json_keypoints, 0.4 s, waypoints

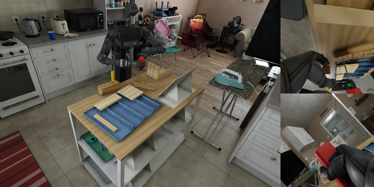R 628 -139 1045, 8 100 0, 99 -8 12, 7, tips 18 24 101, 14 49 100, 4 38 96, -12 42 98, -26 53 92. L 509 -99 954, 77 -63 -1, 23 27 94, 44, tips 13 -11 105, 20 -68 105, 5 -67 105, -9 -33 55, -18 -33 50. Base. Camera 1744 -946 1646, -67 47 -57, 53 84 7
{"right": {"points": [618.6, -258.9, 1045.2, 614.5, -138.2, 1043.4, 640.9, -140.2, 1046.7], "thumb": [17.8, 24.5, 101.5], "index": [14.4, 49.3, 100.2], "middle": [3.7, 38.2, 96.4], "ring": [-11.7, 42.1, 97.8], "little": [-26.3, 53.4, 91.9]}, "left": {"points": [416.5, -22.9, 954.8, 516.7, -90.3, 984.0, 502.2, -107.5, 924.3], "thumb": [13.0, -11.1, 104.6], "index": [19.5, -67.9, 104.9], "middle": [5.0, -67.2, 105.2], "ring": [-8.5, -33.4, 55.3], "little": [-18.1, -32.9, 50.1]}, "base": [0.0, 0.0, 0.000]}

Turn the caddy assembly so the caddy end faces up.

{"right": {"points": [616.8, -257.6, 1037.6, 616.1, -137.2, 1034.1, 635.8, -138.7, 1037.1], "thumb": [16.8, 54.1, 90.4], "index": [17.1, 33.3, 93.7], "middle": [5.0, 30.7, 91.7], "ring": [-8.6, 32.4, 92.6], "little": [-21.8, 47.9, 91.2]}, "left": {"points": [416.4, -22.9, 954.9, 516.6, -90.3, 984.0, 502.1, -107.5, 924.4], "thumb": [12.9, -11.3, 104.6], "ring": [-8.6, -33.4, 55.1], "little": [-17.9, -32.9, 50.2]}, "base": [-0.1, -0.1, 0.000]}
